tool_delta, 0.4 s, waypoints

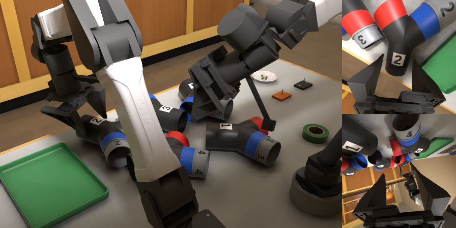R 65 408 674, -72 64 25, -40 -10 -91, 75. L -188 492 752, 16 99 4, -47 11 -88, 75. Camera 545, 0 53 85, 100 0 0

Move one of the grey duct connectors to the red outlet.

L496500527500500500500
